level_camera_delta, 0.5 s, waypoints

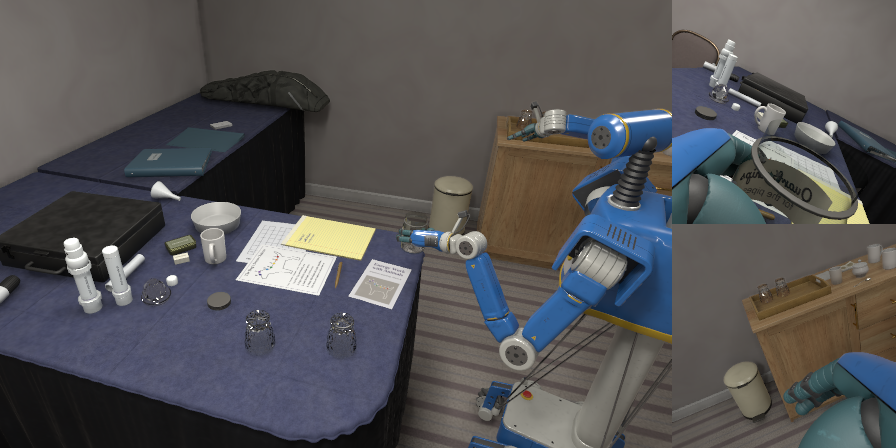R 728 614 1713, -59 59 55, 76 18 63, 96, tips 15 -12 123, 21 106 124, 4 106 125. L 263 776 1255, -19 37 91, 98 0 20, 62, tips 15 -9 124, 21 -84 125, 4 -87 125. Base. Camera 1821, 1 51 86, 100 -2 0

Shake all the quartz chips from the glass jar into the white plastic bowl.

R500500500500500500500 L500500500500500500486t502467494i499519499m500511499 B543357536
